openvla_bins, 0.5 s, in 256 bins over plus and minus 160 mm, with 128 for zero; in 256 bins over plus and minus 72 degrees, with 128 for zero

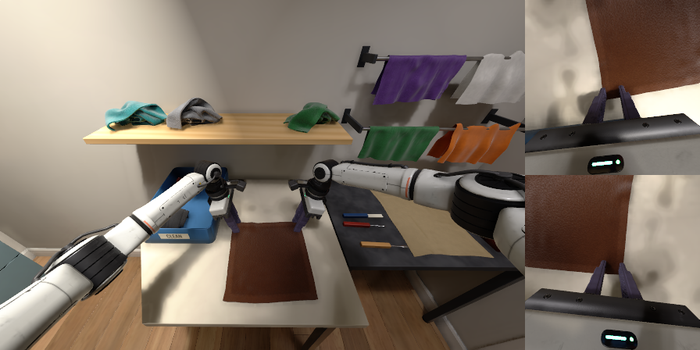R 130 187 665, -22 77 60, 1 -61 79, 31. L -99 190 662, 23 77 59, -1 61 -79, 31. Base. Head 0 38. Camera 577, 0 -79 -61

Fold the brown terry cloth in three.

128 132 131 128 128 128 61 128 133 132 128 128 128 61 128 128 128 128 128
